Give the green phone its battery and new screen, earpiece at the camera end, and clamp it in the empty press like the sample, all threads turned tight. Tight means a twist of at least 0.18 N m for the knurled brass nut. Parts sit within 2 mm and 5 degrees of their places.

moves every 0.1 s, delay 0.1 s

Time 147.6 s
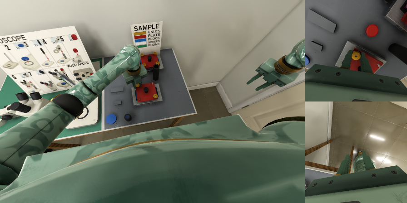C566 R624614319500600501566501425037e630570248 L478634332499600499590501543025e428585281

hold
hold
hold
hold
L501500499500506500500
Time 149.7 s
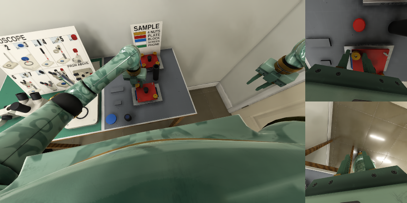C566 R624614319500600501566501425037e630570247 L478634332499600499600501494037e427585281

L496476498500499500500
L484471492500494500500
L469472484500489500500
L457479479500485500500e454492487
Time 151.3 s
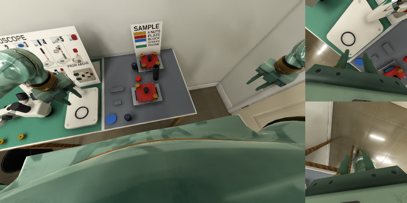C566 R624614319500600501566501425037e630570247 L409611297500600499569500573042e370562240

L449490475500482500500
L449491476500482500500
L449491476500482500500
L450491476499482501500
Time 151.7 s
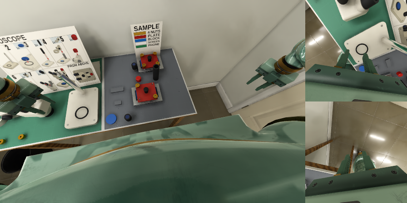C566 R624614319500600501566501425037e630570248 L386607287501600500547500589042e364545220

L450491475499482501500
L449492475500482500500
L449494476500482500500
L452504476500482500500
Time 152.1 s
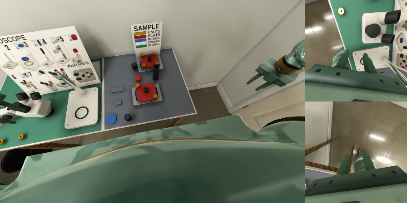C566 R624614319500600501566501425037e630570248 L364603276501600500520500598042e365527208

L455516477500484500500
L457527480500485501500
L460535482500486501500
L466541483500488501500
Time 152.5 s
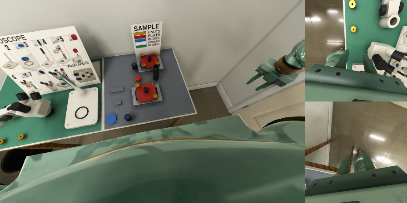C566 R624614319500600501566501425037e630570248 L342613265501600500494500600042e366524206

L471544485500489500500
L480543490500493500500
L489540495500496501500
L496531498
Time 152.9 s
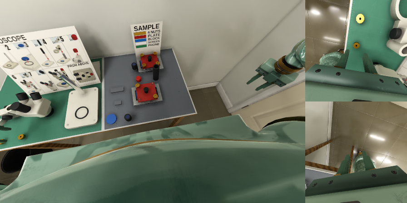C566 R624614319500600501566501425037e630570248 L333631260500600500482500598042e364534210

L500520500
L502509500
hold
L501500500
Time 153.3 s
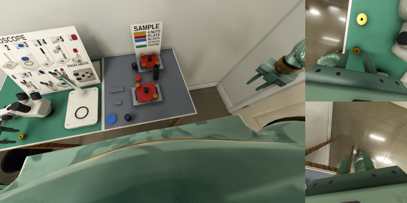C566 R624614319500600501566501425037e630570248 L333637260500600500482500598042e364538212

L500500500
hold
hold
L500504501500495500500
L499508501500491500500
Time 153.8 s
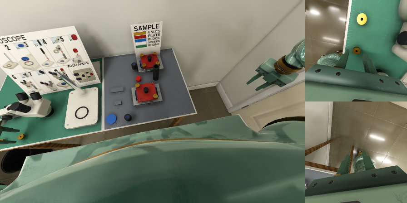C566 R624614319500600501566501425037e630570248 L333637260500600500481500598042e364538212

L499512501500491500500
L499514501500494500500
L499513500500497500500
L500510500
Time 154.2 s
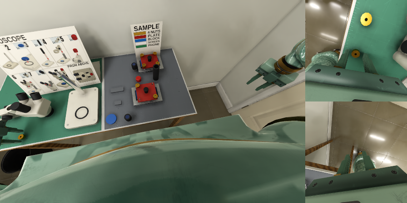C566 R624614319500600501566501425037e630570248 L332643261500600500470500595042e364542214

L500506500
hold
hold
L500499500500500500460
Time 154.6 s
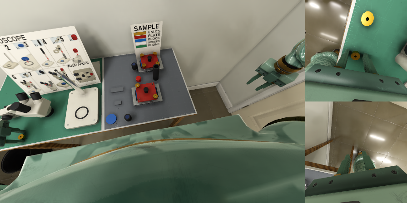C566 R624614319500600501566501425037e630570248 L332645261500600500469500595042e364544214

L500499500500500500460
L500499500500500500466
hold
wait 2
L502487500500499500500
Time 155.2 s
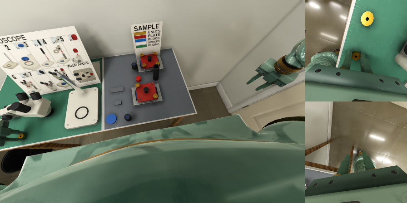C566 R624614319500600501566501425037e630570248 L332645261500600500469500595024e364544214

L505473502500498500500
L517462506500493500500
L530458510500488500500
L538458512500485499500
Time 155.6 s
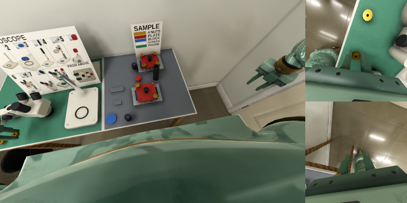C566 R624614319500600501566500425037e630570248 L339630264499600500460499592024e364533210

L543461513499483499500
L546464514499482499500
L549467515500481499500
L552477516500480499500
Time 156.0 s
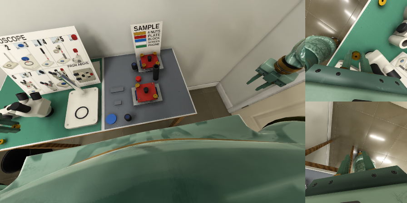C566 R624614319500600501566500425037e630570248 L356616269499600500440499580024e365525207

L556487518500478499500
L557497518500477499500
L558504518500477499500
L557507518500477499500
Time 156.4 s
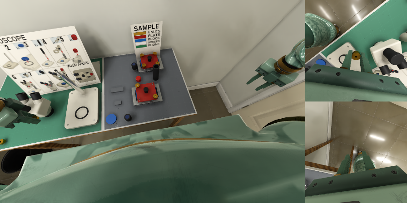C566 R624614319500600501566500425037e630570248 L383612278499600500415499553024e364534212

L557507518500477499500e501552529
L556506518500477499500
L557506518500476499500
L557507518500476499500
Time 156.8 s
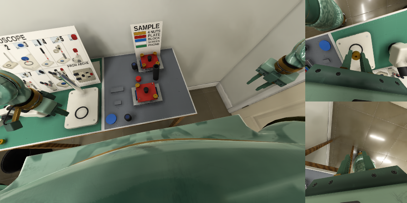C566 R624614319500600501566500425037e630570247 L408615286500600499402500520024e366556227

L556507518500477500500
L556506518500477500500
L557506518500477499500
L558507518500477499500
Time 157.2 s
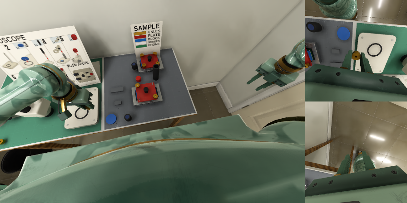C566 R624614319500600501566500425037e630570247 L429618293500600499400500491024e373567243

L557506517500477499500e537518547
L556506517500477499500e540515543
L557507517500476499500e544511541
L556506518500477499500e545507537
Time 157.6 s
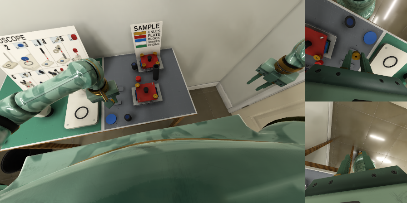C566 R624614319500600501566500425037e630570247 L457621302500600499411499454024e394576269

L557506517501477499500e548506533
L551506515501479499500e545505526
L543507513500482499500e539505518
L526511508500488499500e526508507
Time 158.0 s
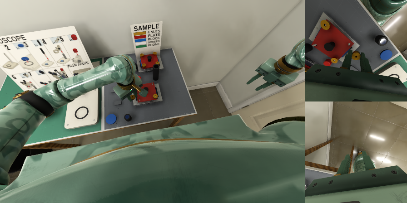C566 R624614319500600501566500425037e630570247 L477624308500600500427499432024e409578279

L512513504
L503509501500498499500
hold
L499500500
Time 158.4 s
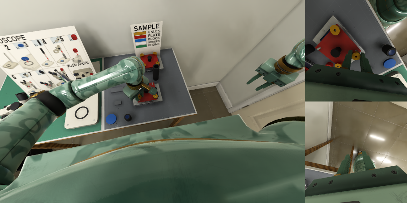C566 R624614319500600501566501425037e630570247 L483628310500600500433500426024e417581281

hold
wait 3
L500501499
L500502499
L499503500500500501500
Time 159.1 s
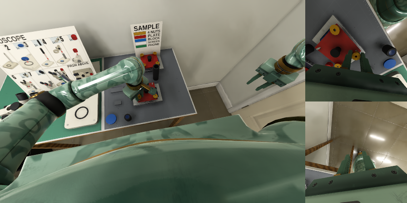C566 R624614319500600501566501425037e630570247 L482629310500600500433500426024e417581280

L499504500
L500504499
L500504499
L500504499
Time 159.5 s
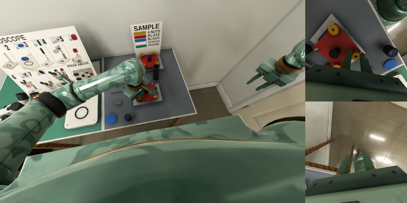C566 R624614319500600501566501425037e630570247 L482630310499600499433499426024e417582280

L500505499
L500505500
L500505500
L500503500
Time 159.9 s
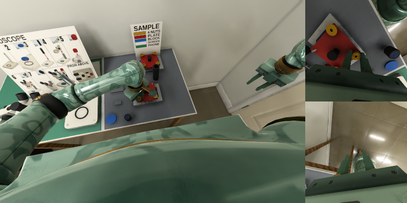C566 R624614319500600501566501425037e630570247 L482633310500600499433499426024e417583279

hold
hold
L499501500500522500500
L499501500500545500500e501504497
L499501500500553500500
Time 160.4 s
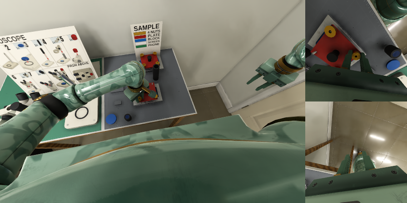C566 R624614319500600501566501425037e630570248 L482633310499600499424499435024e417583279

L499501500500554500500
L498501500500555500500e501504497
L498501500500555499500
L498501500500555499500
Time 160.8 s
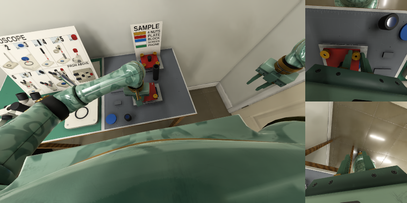C566 R624614319500600501566501425037e630570247 L482633310499600499400499510024e418585278

L498501500500555500500e501503497
L498501501500554500500
L498501501500554500500
L498501501500555500500e501504497
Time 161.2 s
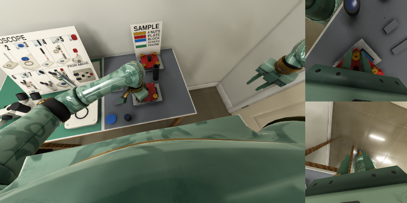C566 R624614319500600501566501425037e630570248 L482633310499600499439500579024e418586277

L498501501500555500500
L498501501500555500500
L498501501500554500500e502504497
L499501501499554500500
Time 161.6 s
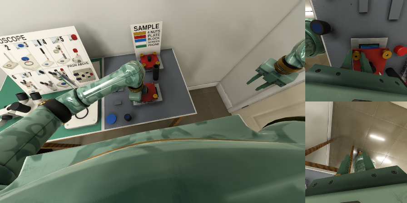C566 R624614319500600501566501425037e630570248 L482633310499600500517501599024e419587277

L499501501499554500500
L499501501500555499500e502503497
L499501501500555499500
L499501501500554500500e502504498
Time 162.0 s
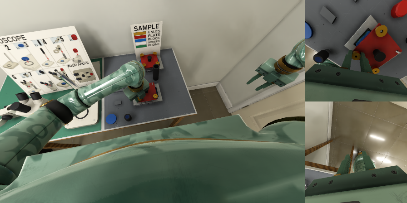C566 R624614319500600501566501425037e630570248 L482633310499600499588501547024e420588276

L499501501500555500500
L499501501500555499500
L499501501500555499500e502503497
L499501501500554499500
